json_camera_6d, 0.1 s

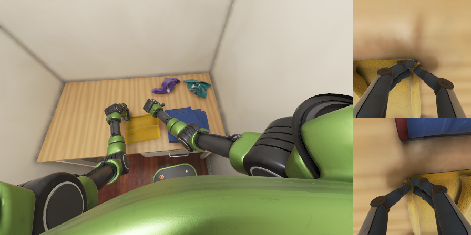R -170 -36 1020, 0 43 90, 15 89 -43, 0, tips 0 -10 144, 12 5 147, -12 8 145. L -381 -4 1005, 0 44 90, -2 -90 44, 0, tips 0 10 144, 12 -3 146, -12 -10 145. Base. Head -12 64. Camera 1742, 0 -44 -90
{"right": {"position": [-0.170, -0.036, 1.020], "rotation": [0.988, -0.139, 0.066, 0.154, 0.890, -0.428], "gripper": 0.000, "thumb": [0.000, -0.010, 0.144], "index": [0.012, 0.005, 0.147], "middle": [-0.012, 0.008, 0.145]}, "left": {"position": [-0.381, -0.004, 1.005], "rotation": [-1.000, 0.015, -0.005, -0.016, -0.898, 0.440], "gripper": 0.000, "thumb": [0.000, 0.010, 0.144], "index": [0.012, -0.003, 0.146], "middle": [-0.012, -0.010, 0.145]}, "base": [0.000, 0.000, 0.000], "head": [-0.211, 1.116]}

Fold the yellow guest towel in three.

{"right": {"position": [-0.169, -0.038, 1.006], "rotation": [0.988, -0.139, 0.066, 0.154, 0.890, -0.429], "gripper": 0.000, "thumb": [0.000, 0.016, 0.128], "index": [0.012, -0.019, 0.133], "middle": [-0.012, -0.011, 0.135]}, "left": {"position": [-0.381, -0.006, 0.989], "rotation": [-1.000, 0.015, -0.006, -0.016, -0.898, 0.440], "gripper": 0.000, "thumb": [0.000, -0.016, 0.128], "index": [0.012, 0.019, 0.133], "middle": [-0.012, 0.010, 0.135]}, "base": [0.000, 0.000, 0.000], "head": [-0.210, 1.116]}
